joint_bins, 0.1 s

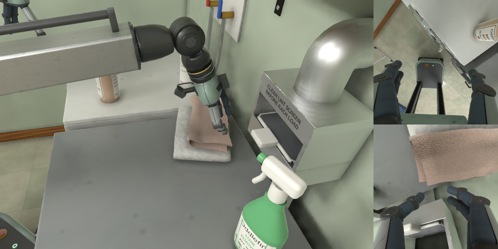R joints 44 96 266 -3 -71 -68, 611 -722 134, 27 -34 -90, 90 42 11, 44, tips 0 -31 146, 12 30 147, -12 30 147. L joints -27 109 166 0 -109 117, 554 -71 218, 0 0 -100, 0 -100 0, 126, tips 0 75 145, 12 -74 147, -12 -74 147. Torso joints 616. Camera 102 -891 563, 67 36 -65, 51 -86 5

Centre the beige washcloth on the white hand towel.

128 128 128 128 128 128 90 128 128 128 128 128 128 128 128 128 128 128 128 128 128 128 255 128 128 128 128 128 128 128 128 128 128
